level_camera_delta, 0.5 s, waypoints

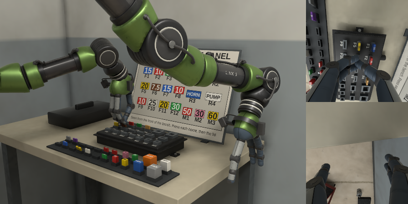R 238 371 844, 0 100 0, 66 0 75, 126, tips 0 -75 146, 12 74 147, -12 74 147. L -102 299 1085, 0 100 1, 64 -1 77, 0, tips 0 4 144, 12 -4 146, -12 -4 145. Base. Camera 376, 0 22 98, 100 1 0

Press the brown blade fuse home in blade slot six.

R500500500 L499510499500500500500t500482490i500514493m500514494 B500500500
